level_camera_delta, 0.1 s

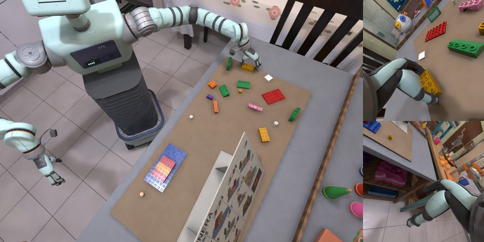R -532 729 147, 0 100 0, 37 0 -93, 76, tips 12 -5 104, 17 84 105, 4 84 105. L 316 788 702, 0 100 0, -92 0 39, 62, tips 12 1 104, 18 -74 105, 4 -74 105. Base. Camera 819, -5 90 44, 100 6 0

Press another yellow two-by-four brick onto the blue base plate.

R500500500500500500501t500500500i500500500m500500500 L501495500500500500481t503462495i499522498m500509499 B500500500
